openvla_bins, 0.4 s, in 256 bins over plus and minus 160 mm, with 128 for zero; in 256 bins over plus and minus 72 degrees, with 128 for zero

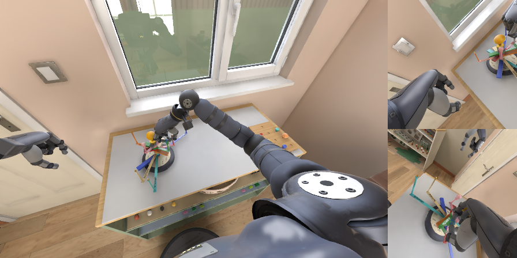R -120 56 574, -2 70 71, -99 11 -13, 5, tips 17 32 106, 18 60 108, 7 45 63, -10 43 56, -22 42 51. L -423 91 405, 0 68 73, 11 73 -68, 20, tips 15 -22 125, 15 -72 126, 6 -43 74, -10 -40 66, -21 -39 60. Base. Head -26 46. Camera 624, 0 -70 -72

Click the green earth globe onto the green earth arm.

126 126 127 128 128 128 0 128 127 128 128 129 129 128 128 128 128 128 128 128 128 128 128 128 128 128 128 128 54 128 128 128 128 128 128 128 128 128 128 128 128 128 128 128 128 128 128 128 128
